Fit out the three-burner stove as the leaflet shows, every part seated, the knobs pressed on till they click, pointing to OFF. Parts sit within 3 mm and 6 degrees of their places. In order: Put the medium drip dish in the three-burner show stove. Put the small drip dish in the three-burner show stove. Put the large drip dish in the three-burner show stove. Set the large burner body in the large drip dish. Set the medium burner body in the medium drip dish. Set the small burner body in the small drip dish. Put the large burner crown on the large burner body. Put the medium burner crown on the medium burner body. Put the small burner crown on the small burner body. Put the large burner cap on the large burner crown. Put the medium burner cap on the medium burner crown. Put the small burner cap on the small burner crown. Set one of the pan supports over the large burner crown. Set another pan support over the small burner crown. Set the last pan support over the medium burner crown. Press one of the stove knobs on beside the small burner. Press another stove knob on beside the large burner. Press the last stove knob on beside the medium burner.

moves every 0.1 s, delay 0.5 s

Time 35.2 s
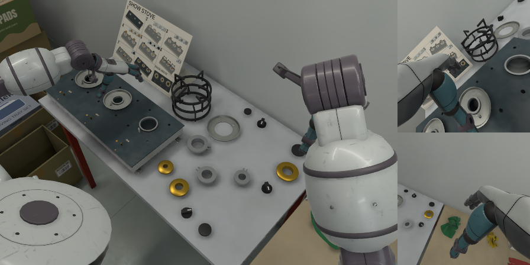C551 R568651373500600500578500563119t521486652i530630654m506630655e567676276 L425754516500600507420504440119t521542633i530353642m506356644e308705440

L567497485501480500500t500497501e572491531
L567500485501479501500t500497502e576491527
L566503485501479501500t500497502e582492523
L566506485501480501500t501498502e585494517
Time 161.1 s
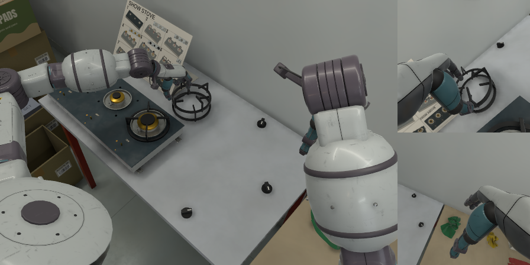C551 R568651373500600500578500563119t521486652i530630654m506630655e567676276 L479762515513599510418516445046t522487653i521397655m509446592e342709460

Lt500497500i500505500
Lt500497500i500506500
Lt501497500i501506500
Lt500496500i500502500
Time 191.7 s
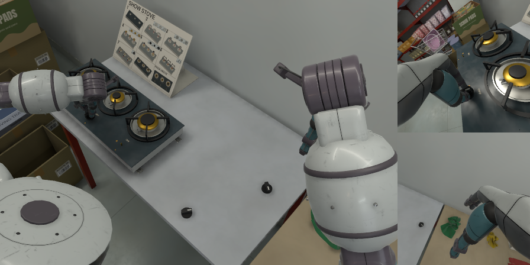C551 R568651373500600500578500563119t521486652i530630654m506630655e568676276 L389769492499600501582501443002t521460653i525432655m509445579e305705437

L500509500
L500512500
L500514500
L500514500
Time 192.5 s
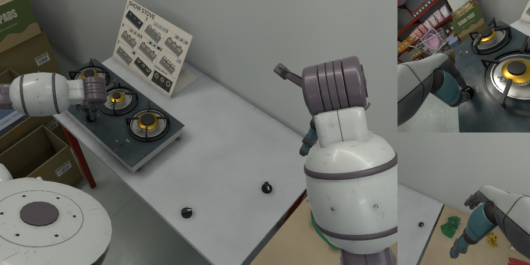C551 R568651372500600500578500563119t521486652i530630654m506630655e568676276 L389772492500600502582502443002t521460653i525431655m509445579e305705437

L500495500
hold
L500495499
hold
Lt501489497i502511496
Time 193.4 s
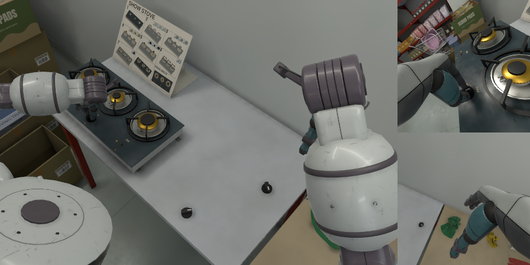C551 R568651373500600500578500563119t521486652i530630654m506630655e567676276 L389772492499600501582501443002t521460653i525431655m509445579e305705437

L500493500
L501485500t500503500i499498500
L508478502500506500500t501506500i499491499m500500502
L517475505500513500500t501508500i499487499m500503505
L527478506500521500500t500510500i498486500m500501508
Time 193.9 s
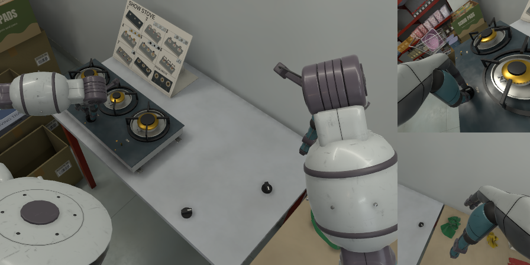C551 R568651373500600500578500563119t521486652i530630654m506630655e568676276 L389771492499600501582502443005t521462653i524429655m509445579e305705437

L533483506500527500500i499490500m500500505
L536488503500531500500t500504500i499495500m500500503
L537490500500532500500t501500500m500500503
L536493497501532499500t501498500m500500506
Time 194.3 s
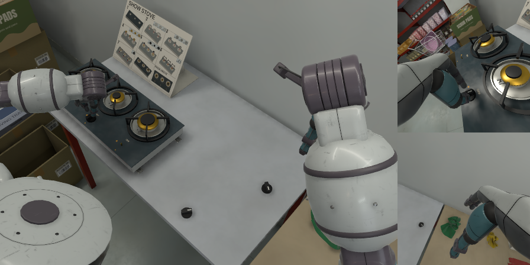C551 R568651373500600500578500563119t521486652i530630654m506630655e568676276 L392763493499600502577501436013t521468653i524422655m509446582e306705438

L535494495501532499500t500498500m500500503e498502499
L534495492500532499500m500500503e497502498
L534495490500532499500m500499502e497502498
L534496488500532498500
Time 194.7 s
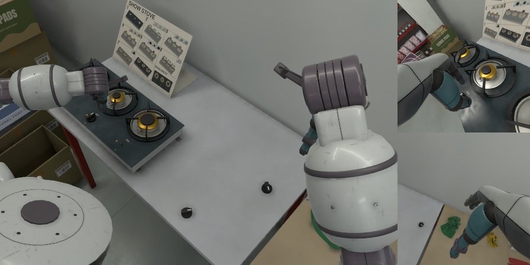C551 R568651373500600500578500563119t521486652i530630654m506630655e568676276 L406757494499600501545502411024t521474653i522412655m509447588e308704440

L533498485500532499500
L532498483500532499500
L531498481499532499500
L531499479499532498500
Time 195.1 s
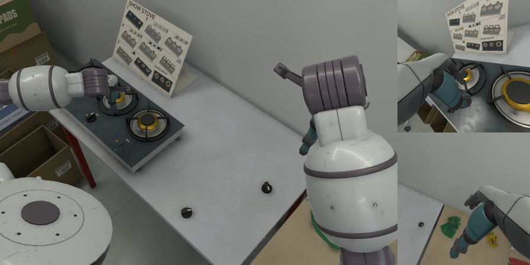C551 R568651373500600500578500563119t521486652i530630654m506630655e567676276 L421755491499600502501502400023t521472653i522412655m509446592e308705440

L531500478499532498500
L530500476499532499500
L529501474499531499500
L529502472499531499500
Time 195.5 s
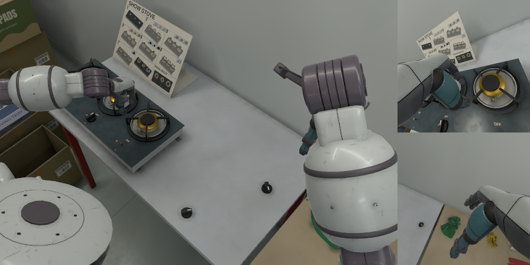C551 R568651373500600500578500563119t521486652i530630654m506630655e567676276 L434753485500600503457502410023t521472653i522412655m509446593e308705440

L529503470499532499500
L528503468499532499500
L528504466499532499500
L527505464499532499500
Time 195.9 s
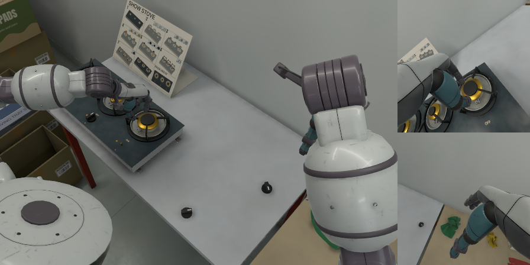C551 R568651373500600500578500563119t521486652i530630654m506630655e567676276 L446753475501600502422502437023t521472653i522412655m509446593e311705442

Re500501500 L527506462499532500500e526500517
L526507460499531500500
L526506459499531500500
L525510456498532500500
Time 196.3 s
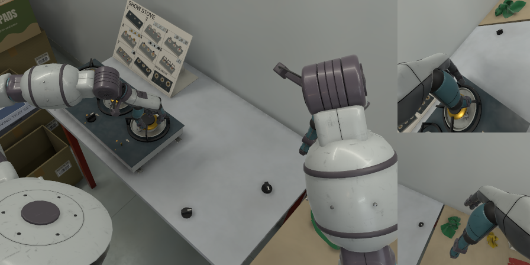C551 R568651373500600500578500563119t521486652i530630654m506630655e567676276 L458754462502600502403502477023t521472653i522412655m509446593e318705447

L525510454498532500500e542505519
L524512451499532500500e546503519
L524513449499532500500
L523517446499532501500
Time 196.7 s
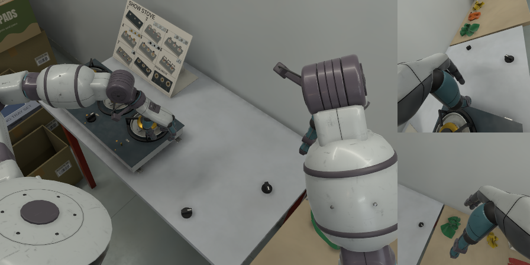C551 R568651373500600500578500563119t521486652i530630654m506630655e568676276 L469756446503600501402502522023t521472653i522412655m509446593e330706454

L522520444499531501500
L519526444499530500500e559514511
L517529446499527500500e559515507
L513530456499521500500e548515504
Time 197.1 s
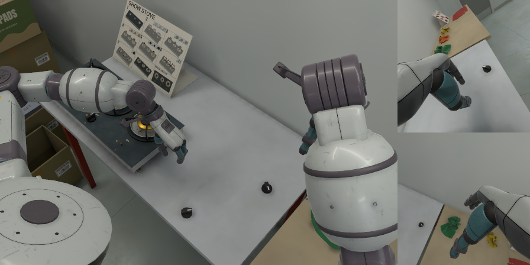C551 R568652373500600500578500563119t521486652i530630654m506630655e568677276 L479761427503600500422502562023t521472653i522412655m509446593e348708462

L509530468499515500500
L504526483499508500500
L501520492500503500500
L500511498500501500500
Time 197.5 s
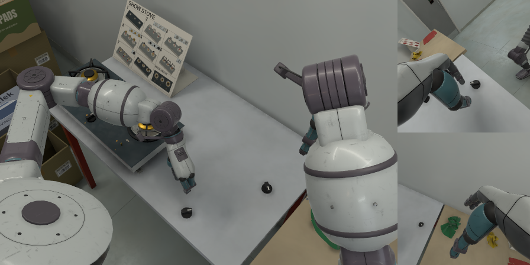C551 R568651373500600500578500563119t521486652i530630654m506630655e568676276 L487771404502600499455502589023t521472653i522412655m509446593e372713467

hold
hold
hold
L500508500t500498500i500501500
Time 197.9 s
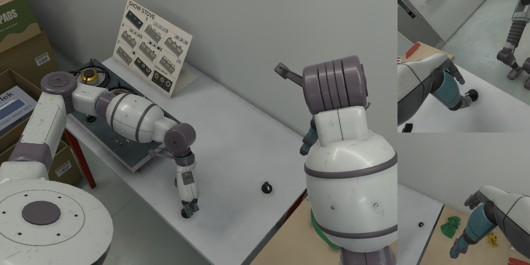C551 R568651373500600500578500563119t521486652i530630654m506630655e568676276 L490782395501600498468502595023t521472653i522412655m509446593e383719467

L501516501t500495500i501505500
L500518501500501499500t500495500
L500514500t500495500i501505500e501503499
L500508500t500496500i500504500
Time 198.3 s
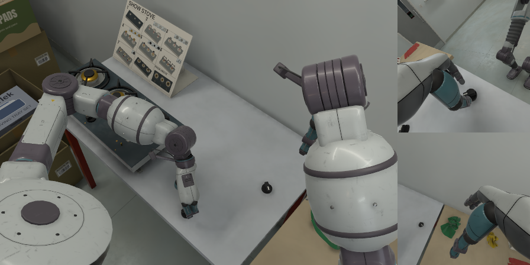C551 R568651373500600500578500563119t521486652i530630654m506630655e568676276 L490783395501600498469502595023t521472653i522412655m509446593e383720467

Lt500496500i500504500
Lt500496500i500504500
Lt500496500i501504500
Lt500495500i501504500
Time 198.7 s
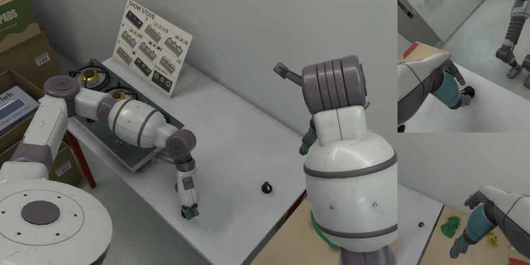C551 R568651373500600500578500563119t521486652i530630654m506630655e568676276 L490789395502600498470503595015t522467653i523417655m509446593e383722467

Lt499495500i500504500
Lt499495500i500504500
Lt500495500i500504500
Lt501497499i501503499m500500499
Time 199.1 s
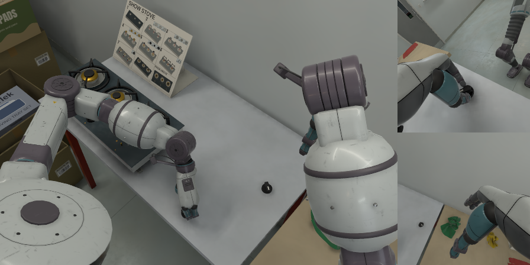C551 R568651373500600500578500563119t521486652i530630654m506630655e568676276 L490790395502600498469503595008t522462653i523422655m509446593e383722467

Lt501493498i501506498m500500496
Lt501493497i501507497
Lt501489497i501510498m500500496
Lt501488497i502510498m500500496
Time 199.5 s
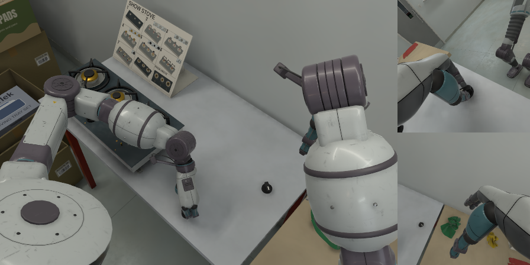C551 R568651373500600500578500563119t521486652i530630654m506630655e568676276 L490789395502600498469503595002t521458654i524425655m509446593e383722467

Li502511497m500500496
L500499500t501486496i502511496m500500496
L500496500t501485495i501512496m500500496
L500491500
L500488500t503484495i502513496m500500496
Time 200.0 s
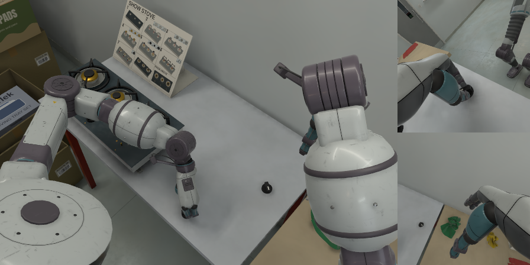C551 R568651373500600500578500563119t521486652i530630654m506630655e568676276 L490790395502600498469503595001t521458653i524427655m509445588e383722467

L500485500
L500484500
L500489500m500499498
hold
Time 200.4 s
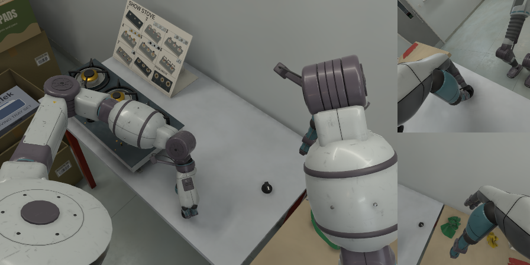C551 R568651373500600500578500563119t521486652i530630654m506630655e568676276 L490788395502600498469503595001t520458654i524427655m509445583e383722467

hold
hold
L500493500
L497484502500499501500
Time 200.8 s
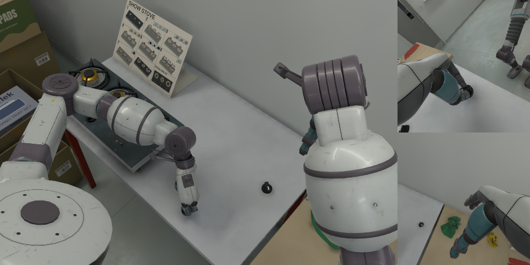C551 R568651373500600500578500563119t521486652i530630654m506630655e568676276 L490782395502600498469503595000t521456653i524427655m509445580e383720467

L488473511500496501500e481485501
L478468522500493500500e464481499
L468468532500490500500e446482496
L461473538499489501500e437485492
L458479542499488501500e434488487
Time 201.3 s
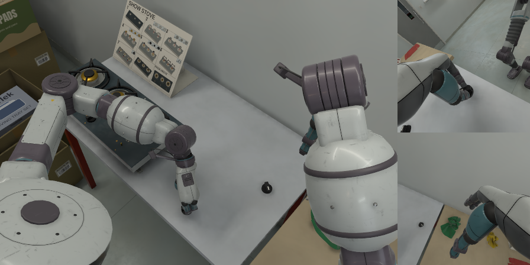C551 R568651373500600500578500563119t521486652i530630654m506630655e568676276 L490780395502600498469503595000t521456653i524427655m509444579e382719467

L457483542499487502500e435490483
L457486543499487502500e438491480
Re500499499 L456489543500487502500e440492477
L456492544500487501500
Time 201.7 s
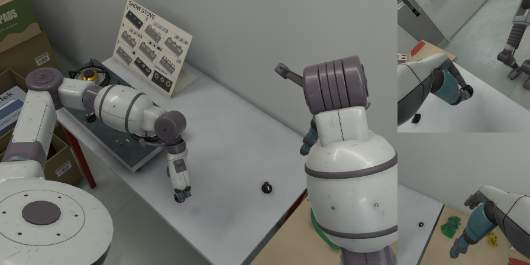C551 R568651373500600500578500563119t521486652i530630654m506630655e568676276 L480768405502600498459502591000t521456653i524427655m509444579e362711466

L456494544500487501500
L455498544499487502500
L456498544500487502500
L457503543500487501500
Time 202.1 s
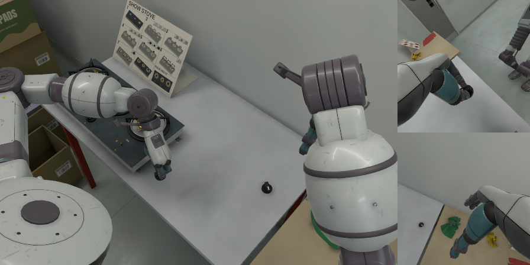C551 R568652373500600500578500563119t521486652i530630654m506630655e568677276 L462761422501600497443503582000t521456653i524427655m509444579e336708457

L460506539500488501500
L467510532500490501500
L476512524500493501500e484500487
L486514514500496501500
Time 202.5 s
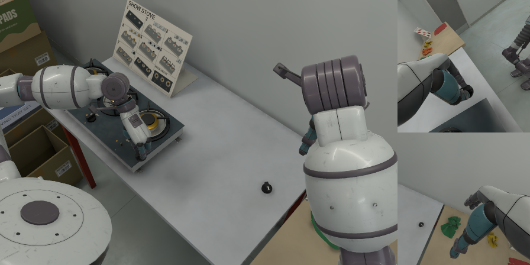C551 R568651373500600500578500563119t521486652i530630654m506630655e567676276 L443759441501600496429503570000t521456653i524427655m509444579e315705445

L493514508500498501500
L498509503
L500503501501499500500
L500500500
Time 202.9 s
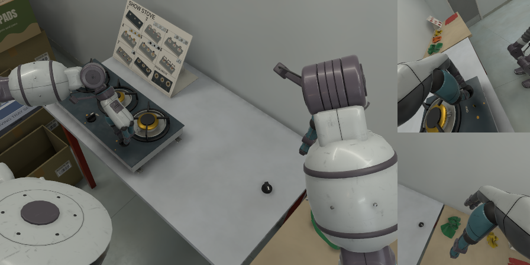C551 R568651373500600500578500563119t521486652i530630654m506630655e567676276 L428762455501600496418503558000t521456653i524427655m509444579e304704437

hold
L500501500
L501504500500501501500
L501506500500502502500
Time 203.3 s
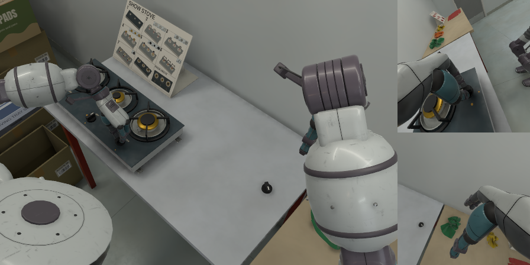C551 R568651373500600500578500563119t521486652i530630654m506630655e567676276 L425766459500600495417503555000t521456653i524427655m509444579e303704436

L501507500
L500506500
L500507500
L500507500
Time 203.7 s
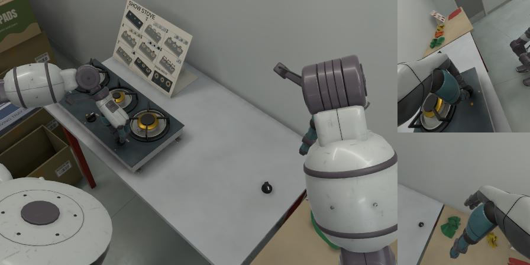C551 R568651373500600500578500563119t521486652i530630654m506630655e567676276 L425766459501600496416503555000t521456653i524427655m509444579e304704436

L500508500
L500508500
L500508500
L500509500
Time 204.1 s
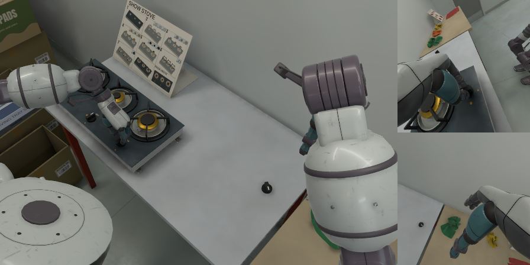C551 R568651373500600500578500563119t521486652i530630654m506630655e567676276 L425769459499600496417501556000t521456653i524427655m509444579e305704437

L500512500
L499515500
hold
L499515501
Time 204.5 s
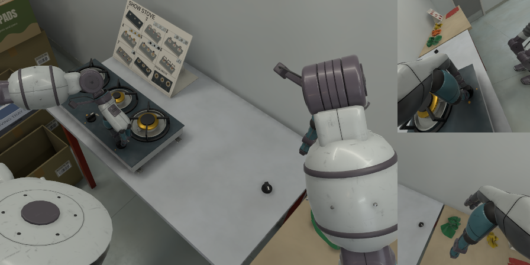C551 R568651373500600500578500563119t521486652i530630654m506630655e567676276 L426772459499600496417501556000t521456653i524428655m509444579e305704437

hold
hold
L499505500
L499497500
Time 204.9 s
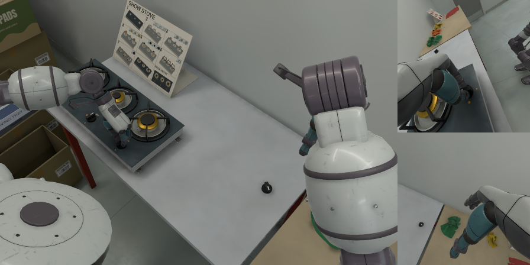C551 R568651372500600500578500563119t521486652i530630654m506630655e568676276 L426772459499600497417501556000t521456653i524428655m509444579e305704437

L499495500
hold
hold
L500496500
Lt502489497i502511496
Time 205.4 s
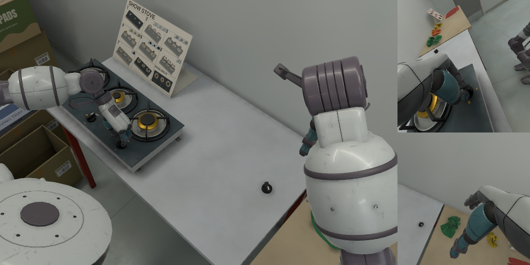C551 R568651373500600500578500563119t521486652i530630654m506630655e568676276 L426772459499600496417501556000t521456653i524427655m509444579e305704437

L500498500t501496499i501504499
L500500500t500501500i500499500
hold
L500499500t500501500i500499500
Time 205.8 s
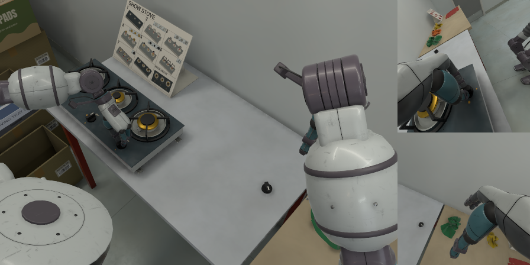C551 R568651373500600500578500563119t521486652i530630654m506630655e567676276 L425772459499600496417501556000t521456653i524427655m509444579e305704437

L500493500t500501500
L501485500t500503500i499498500
L508477497500498500500t501507500i499494499m500501503
L519474494500496500500t501509500i499491500m500504505
L537478490500494500500t501511500i499490500m500500507
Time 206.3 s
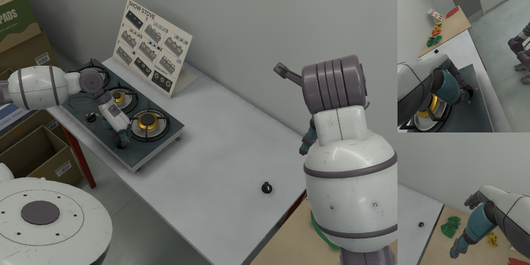C551 R568651373500600500578500563119t521486652i530630654m506630655e567676276 L425772459499600496417501556003t521458653i524425655m509444579e305704437

L553483486500491500500t500508500i499493500m500500508
L562488483500489499500m499499508
L564492482501488499500m499500506
L563495482501488499500e543504528
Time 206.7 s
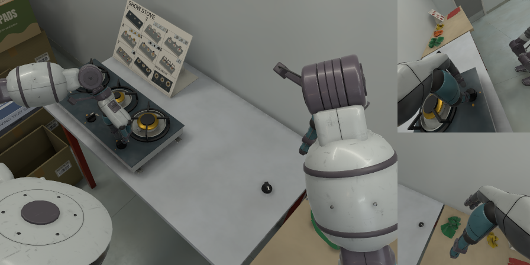C551 R568651373500600500578500563119t521486652i530630654m506630655e567676276 L429763458499600496416501554011t521464653i523419655m509446581e306704438

L564496482501488499500e546503527
L564497482501489498500m500500501e549502525
L564501482501489498500e555501524
L565502482501488498500e556501521
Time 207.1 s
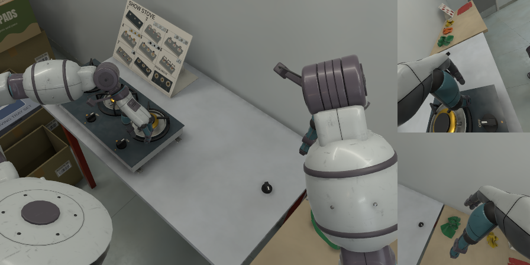C551 R568651373500600500578500563119t521486652i530630654m506630655e567676276 L452758451499600496409501542022t521471653i522412655m508446591e320706449

L564503482501488499500e561503519
L565503482501488498500e561502516
L563507482502488499500e564503513
L564506483502488499500e566503509
